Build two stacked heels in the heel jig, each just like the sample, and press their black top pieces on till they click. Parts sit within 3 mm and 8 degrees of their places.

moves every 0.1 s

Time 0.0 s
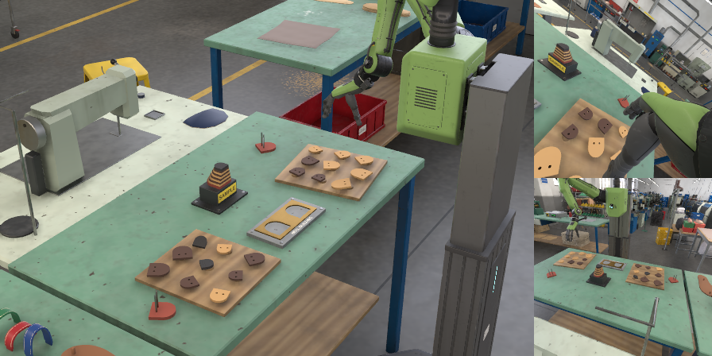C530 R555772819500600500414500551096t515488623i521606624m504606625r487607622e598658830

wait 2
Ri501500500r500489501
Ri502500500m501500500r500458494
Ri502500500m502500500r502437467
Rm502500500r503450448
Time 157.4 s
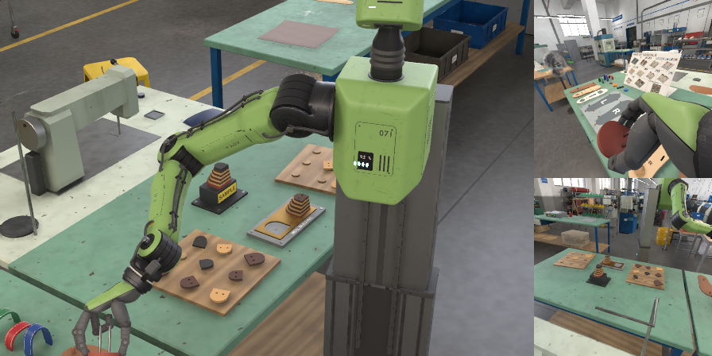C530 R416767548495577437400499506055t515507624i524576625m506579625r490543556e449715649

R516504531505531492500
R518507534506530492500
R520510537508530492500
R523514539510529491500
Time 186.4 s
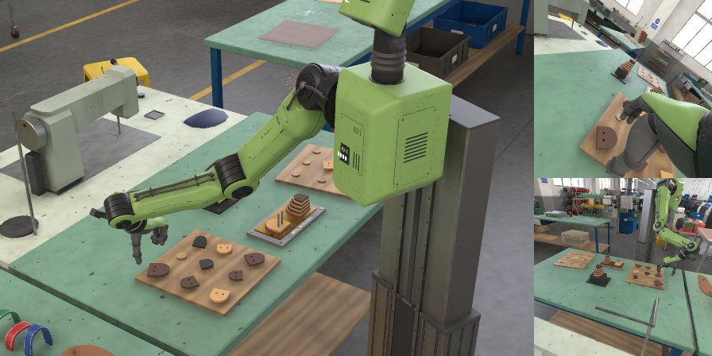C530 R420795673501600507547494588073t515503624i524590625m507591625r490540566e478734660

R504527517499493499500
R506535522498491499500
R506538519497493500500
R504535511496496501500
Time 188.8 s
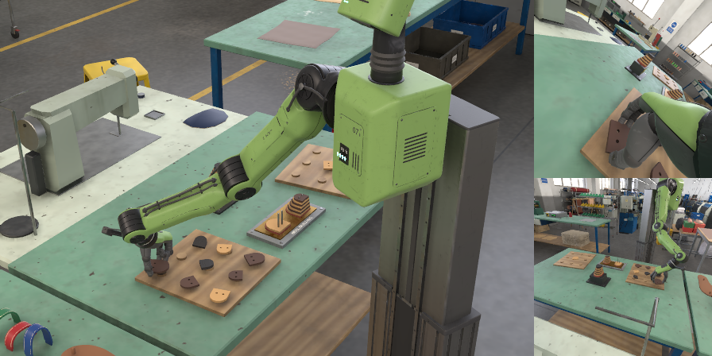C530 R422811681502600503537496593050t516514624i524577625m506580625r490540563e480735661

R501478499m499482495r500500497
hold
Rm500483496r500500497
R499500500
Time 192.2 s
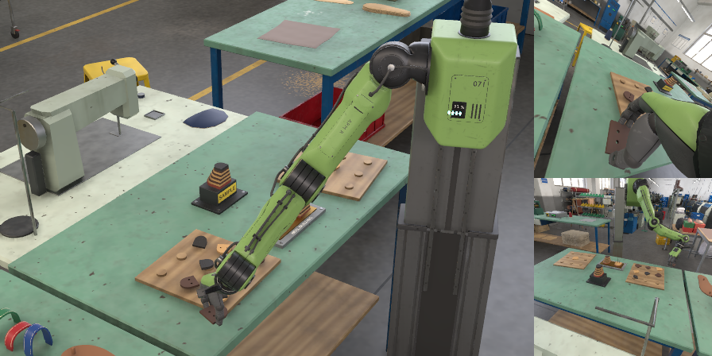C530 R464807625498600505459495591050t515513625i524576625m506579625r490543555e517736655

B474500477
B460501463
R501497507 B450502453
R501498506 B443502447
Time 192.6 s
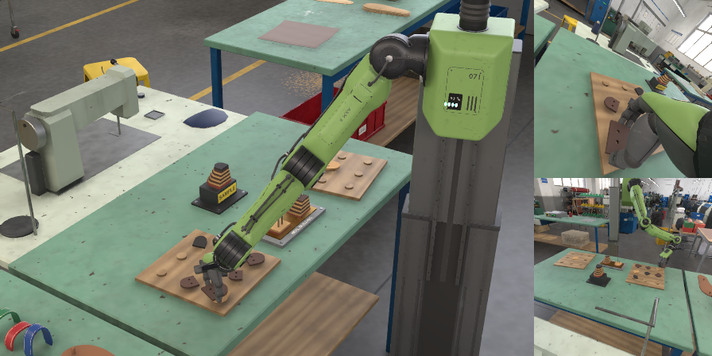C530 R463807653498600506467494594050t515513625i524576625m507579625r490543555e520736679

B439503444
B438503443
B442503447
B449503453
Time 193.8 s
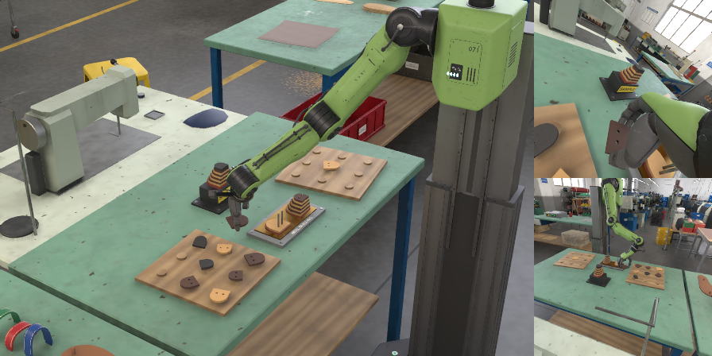C530 R474807727500600505491495599050t515513625i524576625m506579625r490543555e535736739

hold
hold
R499499500500499500500 B500500500
R496493505501497501500
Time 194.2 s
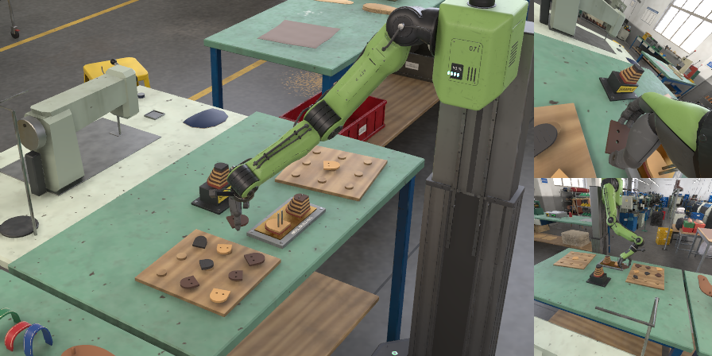C530 R474807727499600505490495599050t515513624i524576625m506579625r490543555e535736739

R491486513502492503500
R483483525502483506500
R476484532503474507500
R478487530504469506500
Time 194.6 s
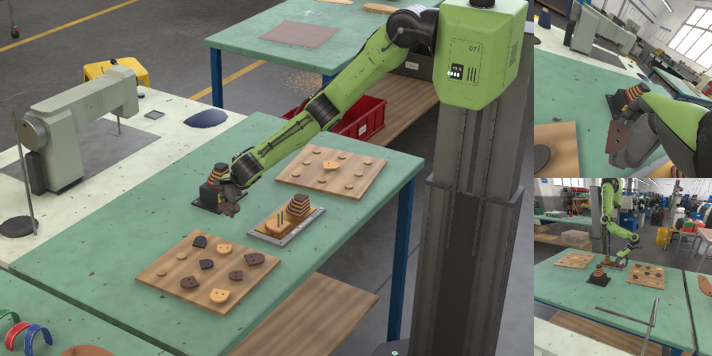C530 R467800737490599508467489594050t515513624i524576625m506579625r490543555e536734754

R484491523504467505500
R491494515504467503500
R498495509505467501500
R504497504505467499500
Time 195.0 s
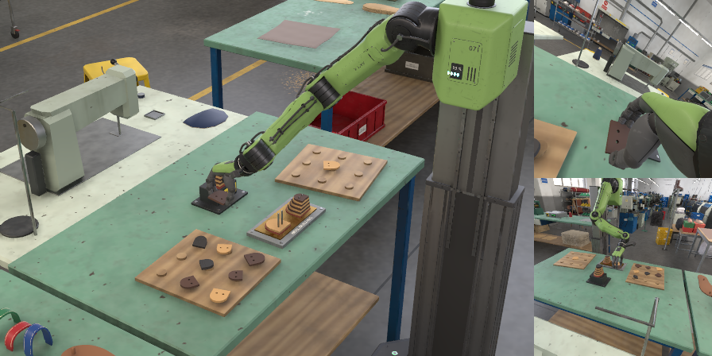C530 R462797744483598507427482566050t515513624i524576625m506579625r490543555e538727774

R508499500505468498500
R513500496504468497500
R518500492504468496500
R523500489504468495500
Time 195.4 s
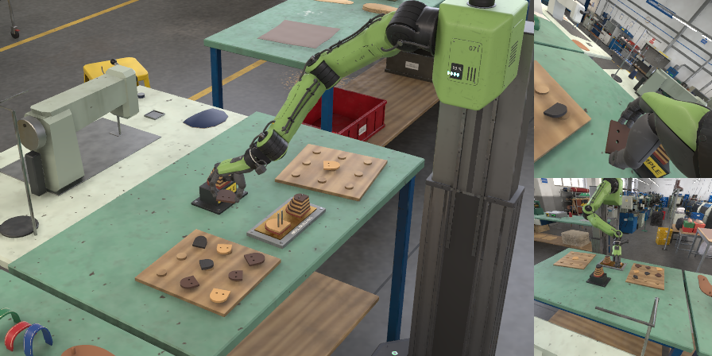C530 R467797743484599506404483523050t515513624i524576625m506579625r490543555e538717787

R528500488503468494500
R534500486502468493500
R539500485502468492500
R545501486502468491500
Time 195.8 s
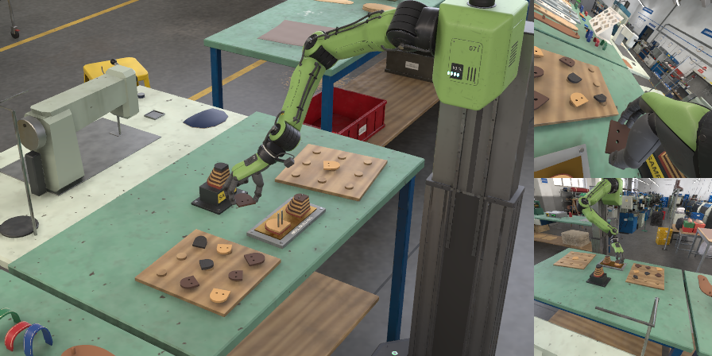C530 R481796737491599504404492474050t515513624i524576625m506579625r490543555e536705794

R549502488501469490500
R547504492500474491500
R541506495499479493500
R525507498498488496500
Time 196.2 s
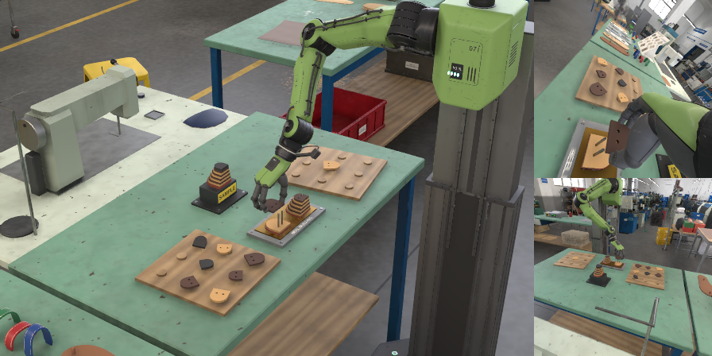C530 R501798732501600503422503438050t515513624i524576625m506579625r490543555e535698797

R508507501
R500504501499500500500
hold
hold
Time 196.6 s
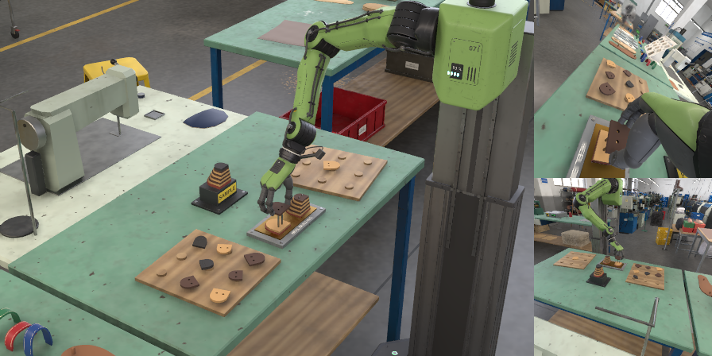C530 R504800733502600502424503435050t515513624i524576625m506579625r490543555e538700798

hold
R500501500
R501503500500500501500
R501504500
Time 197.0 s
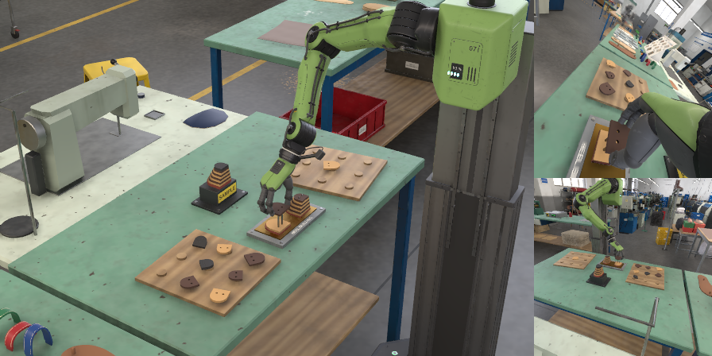C530 R504801733502600502424502435050t515513624i524576625m506579625r490543555e539701798

R500503500
R500502499
R500502499
R500502500500500500500
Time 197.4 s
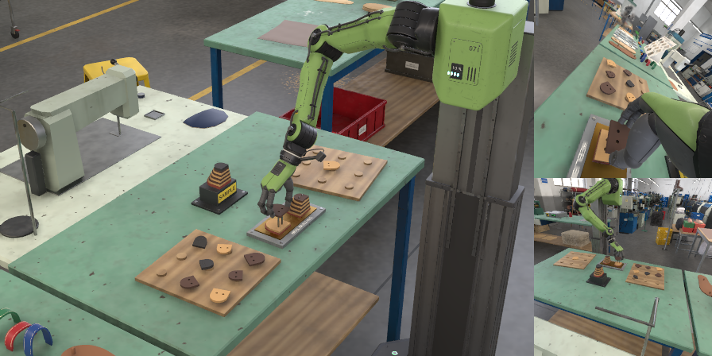C530 R504802733501600501424502435050t515513624i524576625m506579625r490543555e540703799

R500502500
R500502500500500500500
hold
R500500499500500500500
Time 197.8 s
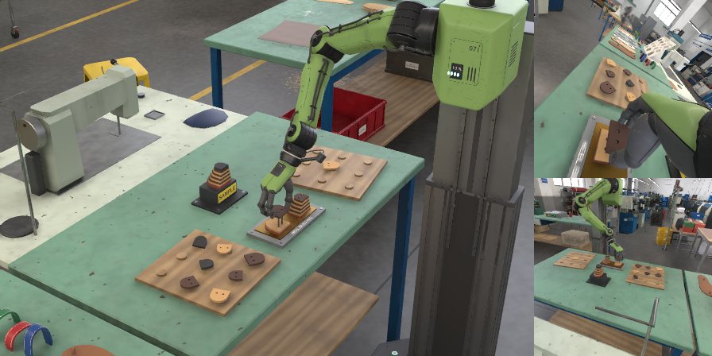C530 R504803733501600501424501435050t515513624i524576625m506579625r490543555e541704799

hold
hold
hold
R501500500
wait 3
R501510500499500501500
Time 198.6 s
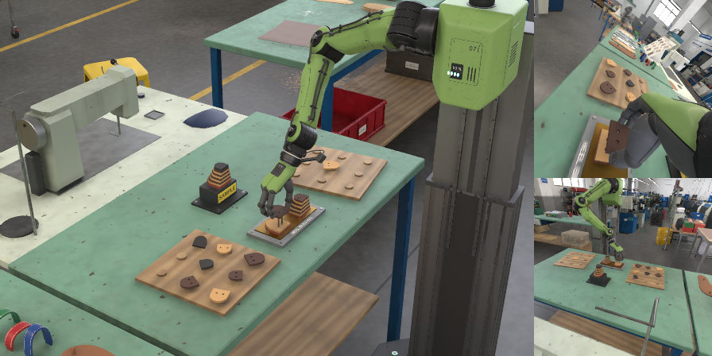C530 R504803733501600501424501436050t515513624i524576625m506579625r490543555e541704799

R501520500498500503500
R501523500
R501520500499500503500
R500513499
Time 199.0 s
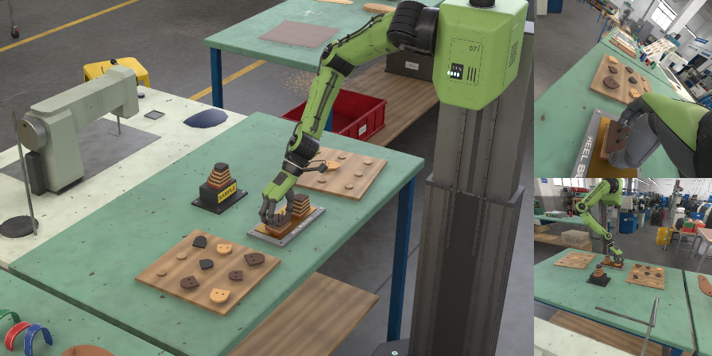C530 R504811733497600499424497435050t515513624i524576625m506579625r490543555e551715798

hold
hold
hold
Rt500517498i499491499m500492499
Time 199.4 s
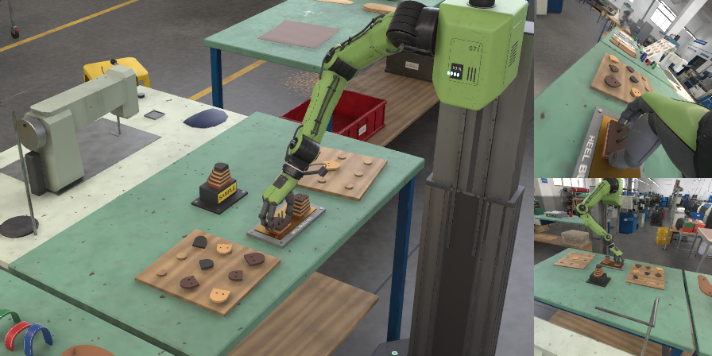C530 R504813732496600499424497435050t515513624i524576625m506579625r490543555e552717797

R500500500500500500500t500499500i500499500m500499500
Rt500498500i500501500m500501500
Rt500498500i500503500m500503500
Rt500498500i500504500m500504500
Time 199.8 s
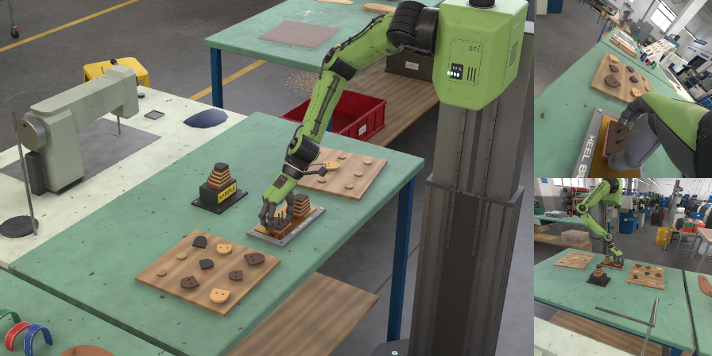C530 R504813732496600499424497435055t515510624i524578625m506581626r490543555e552717797

Rt500494500i500508500m500507500r500499503
Ri500508500r500498506
Rt500497500m500503500r500498508
hold
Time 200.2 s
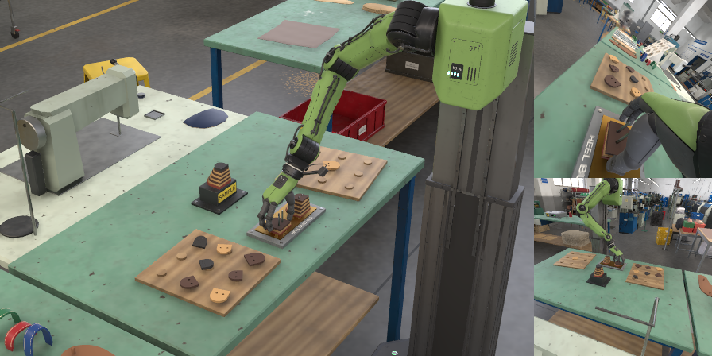C530 R504813732496600499424497435068t515505625i524587625m506588626r490541561e552717797

Rt500501500r500499504
hold
R500499500t500501500r500500502
hold
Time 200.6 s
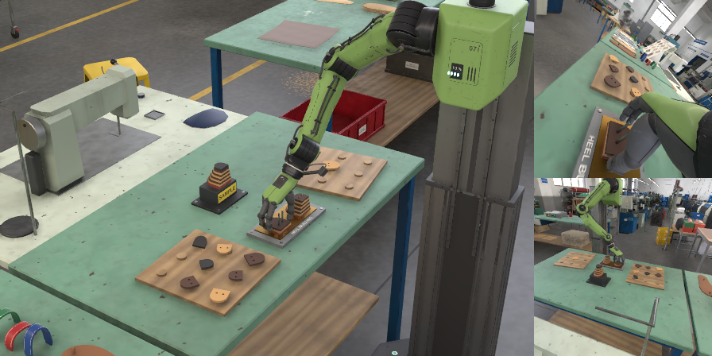C530 R504812732496600499424497435067t515506625i524587625m506588626r490540565e552717797

hold
R500496500
R500490500500500499500
R498477500502501498500
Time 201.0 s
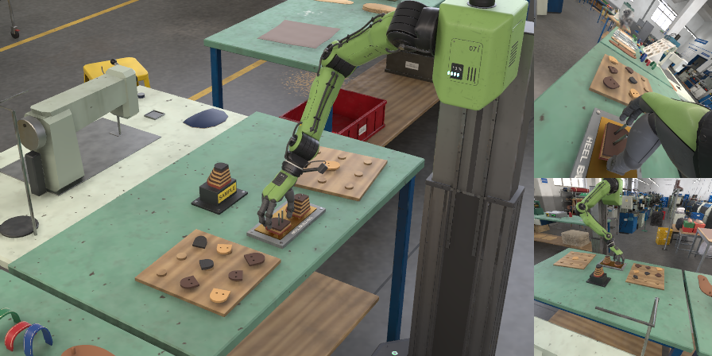C530 R504809733498600499423498436067t515506625i524587625m506588626r490540566e550715798

R496462500504504496500
R490464500504512497500
R482479501502523501500
R478491503500531504500
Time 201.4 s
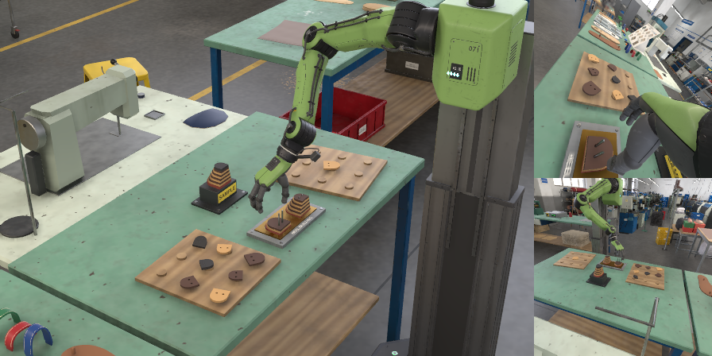C530 R498797733500600504410501456067t515506625i524587625m506587626r490540566e536700797

R480494505498533505500
R483496506498533505500
R486497506498532505500
R489497505497532504500
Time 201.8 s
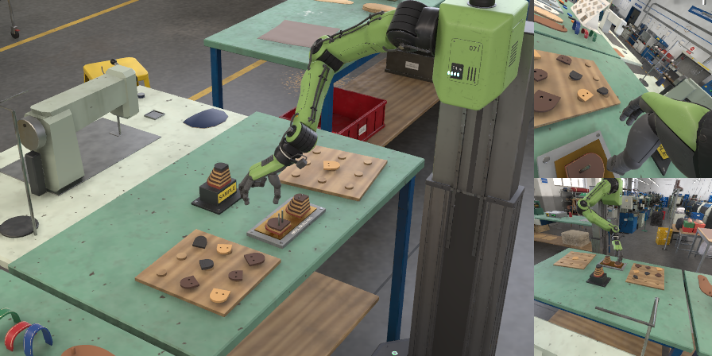C530 R491796736494600502400494504067t515506625i524587625m506587626r490540566e541710795

R493496505497533504500
R498497504497533504500
R503497504497533503500
R508497503498533502500
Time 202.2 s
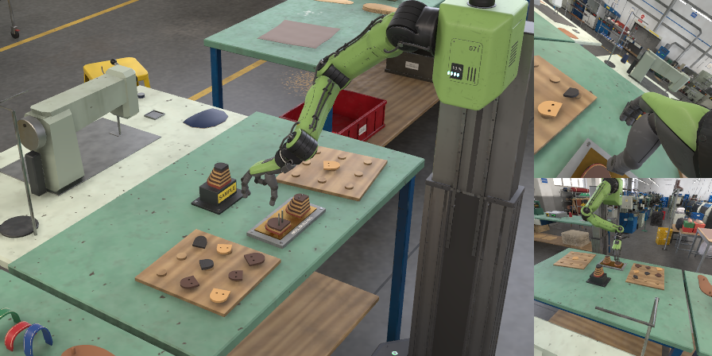C530 R491795738489599501415491552067t515506625i524587625m506587626r490540566e546721789

R512497501498533502500
R517498498499532501500
R522498496500532500500
R522497495501528500500
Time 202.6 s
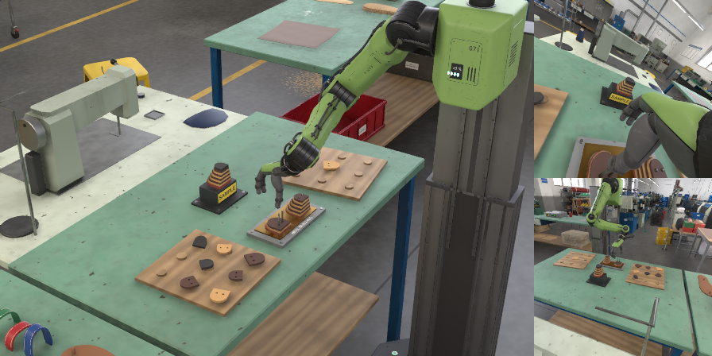C530 R499794736489599504449491586067t515506625i524587625m506587626r490540566e550733779

R518496495501520500500
R511498496501512500500
R505499499
R501500500
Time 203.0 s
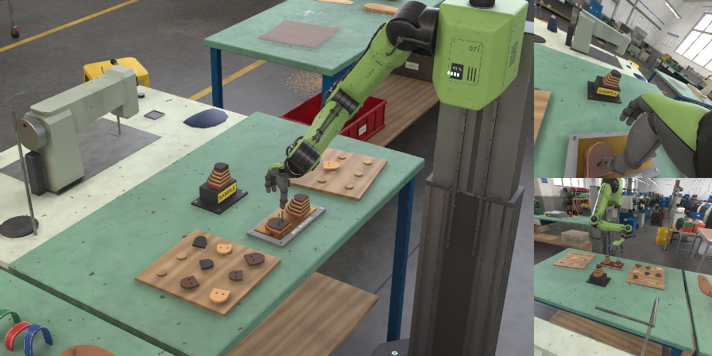C530 R503793735490599506463490592067t515506625i524587625m506587626r490540566e552737773

hold
R500500500500500500500
B499500497
B495500487
B490500473
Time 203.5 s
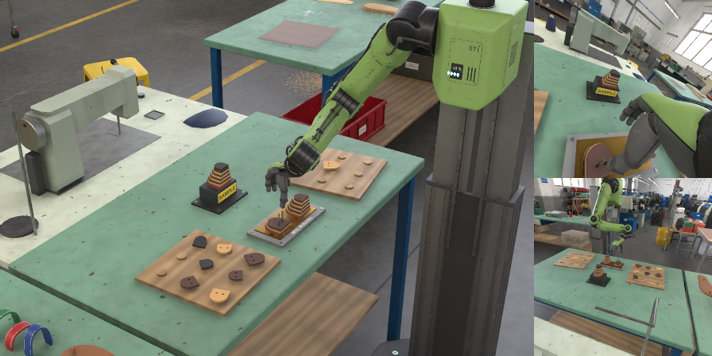C530 R503793738490599507464490593067t515506625i524587625m506587626r490540566e553737775

R501500502 B485501459
B480501447
R502500502500500500500 B477501438
B475502432
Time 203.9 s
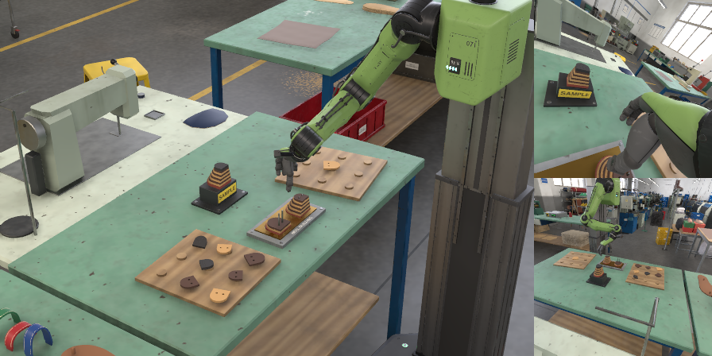C530 R511793764491599508478490597067t515506625i524587625m506587626r490540566e565737793

R501500500 B473502427
B472502427
B472502428
B474502432
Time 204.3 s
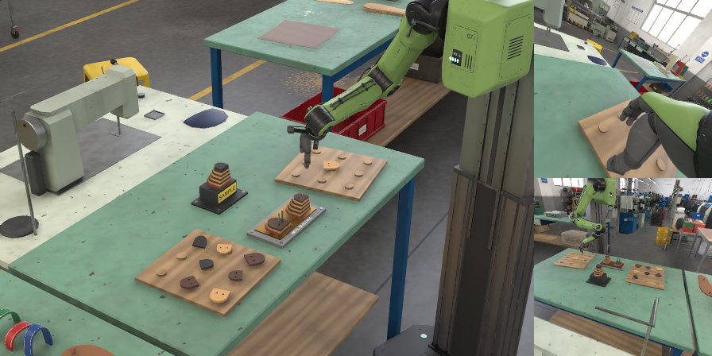C530 R529793800493599510500490600067t515506625i524587625m506587626r490540566e588737816

B477501439
B481501450
B486501461
R498499498 B490501473
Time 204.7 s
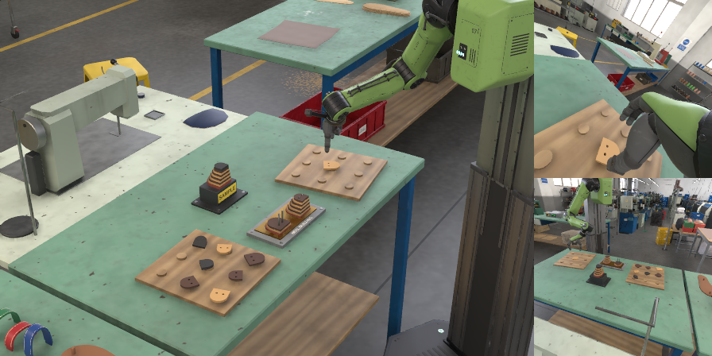C530 R547793822495599511516490598067t515506625i524587625m506587626r490540566e608737828

B495500488
hold
hold
R499500499
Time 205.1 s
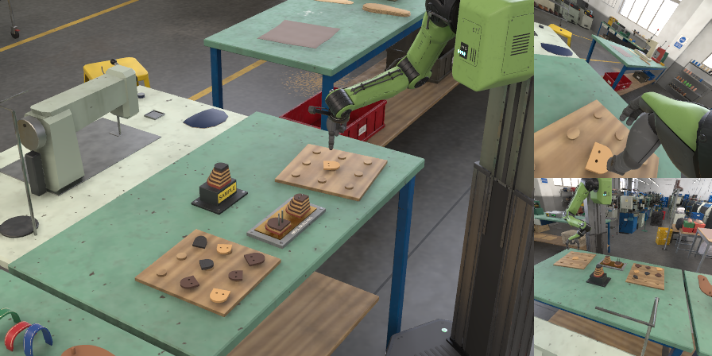C530 R549793825495599511518490598067t515506625i524587625m506587626r490540566e610737830

hold
hold
R499517500498502498500
R496535499496503497500
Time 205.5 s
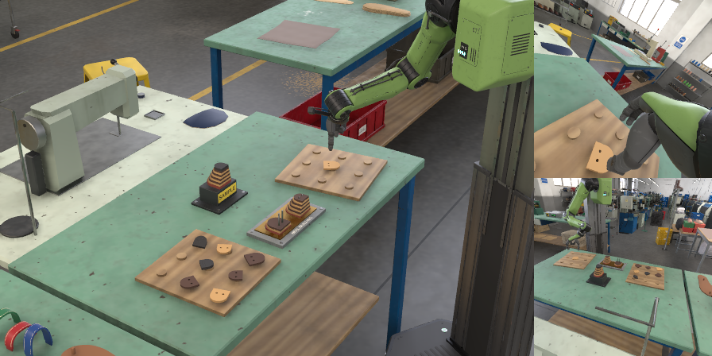C530 R549796825496599510519491598067t515506625i524587625m506587626r490540566e610738828

R496541498495503497500
R498539498495503497500
R500531499496502498500
R500522500497500500500
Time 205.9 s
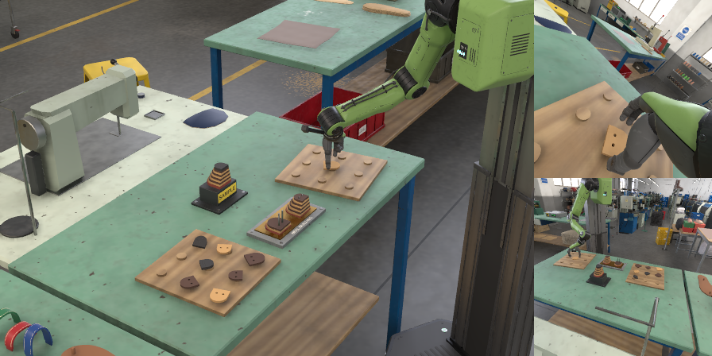C530 R548812824501600503523497597067t515506625i524587625m506587626r490540566e608742821

R500511500
hold
R500500499500500500500
hold
Rt500504500i499496500m500496500
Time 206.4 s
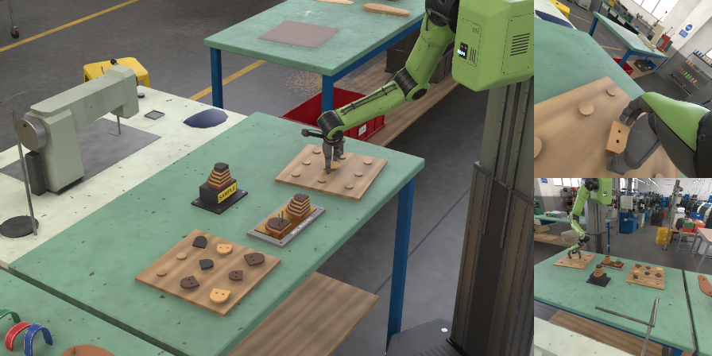C530 R548815824501600501522498597067t515506625i524587625m506587626r490540566e608743820

R500499501i499495500m500495500
Rt500504500i500495500m500495500
Rt500504500i500495500m501495500
Rt500504500i500495500m501495500
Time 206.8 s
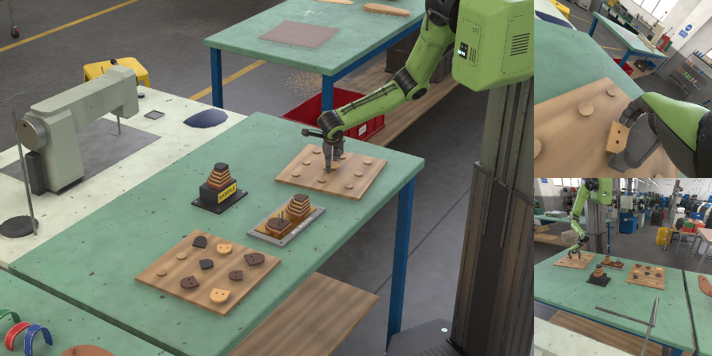C530 R548815824501600502522498597056t515510625i524581625m506582626r490540566e608743820

Rt500504500i500495500m500495500
Rt500504500i500495500m500494500
Rt500499500i500495500m500499500
Ri500495500
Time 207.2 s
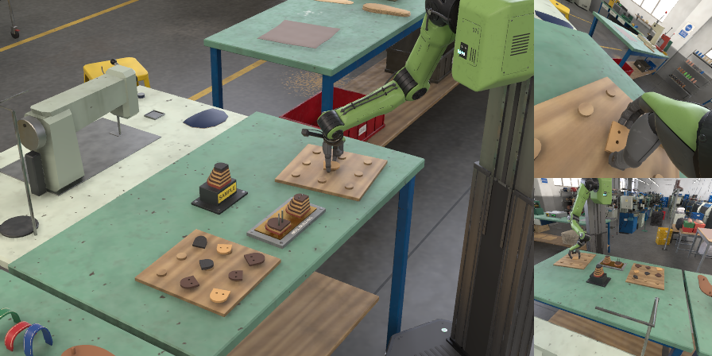C530 R548815824501600502522498597050t515512625i524576626m506577626r490540566e608743820

Rt500506500i500498500m500496499
Rt501521497i499493498m500490497r500500498
Rt502532493i499488497m499485495r500500497
R500497500t502533492i498485497m499484495
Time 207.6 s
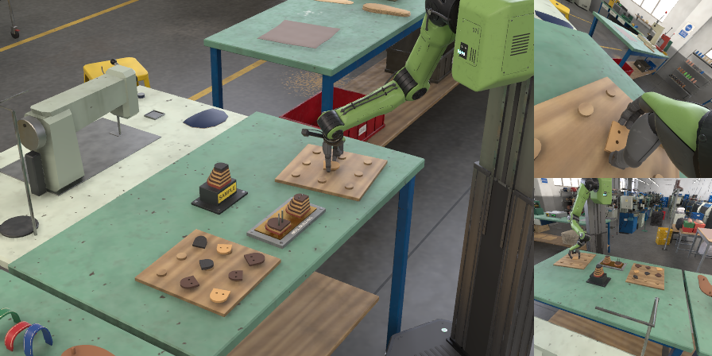C530 R548815824501600502522498597046t516514624i524574625m506576625r490540564e608743820

R500481499502500501500t502533492i498484497m499483495r500500497
R499464499504499502500i498483496r500500497
R500451499505497503500
R502449499506496504500r500500497
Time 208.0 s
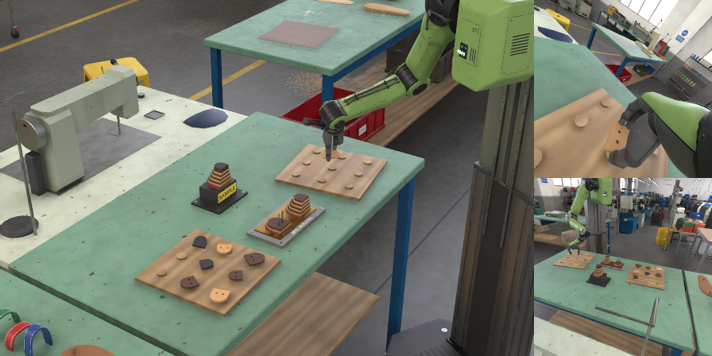C530 R547802824498600507520494598046t516514625i523574625m506575625r490540561e609740825

R502467499504497503500
R501489500
Rr500501498
hold
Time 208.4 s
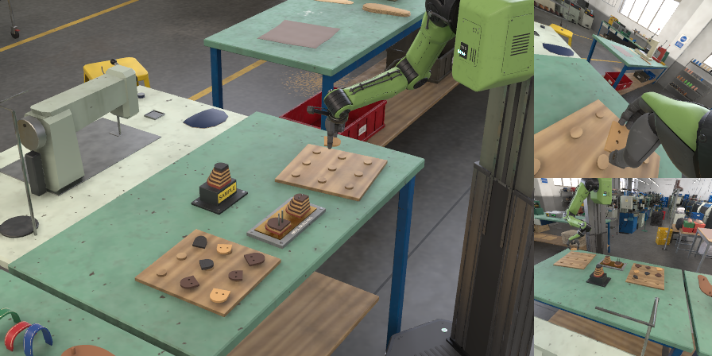C530 R548793824495599510518491598046t516514625i523574625m506575625r490541558e610737829

B500500501
Rr500501499 B501500507
B504500519
B507500533
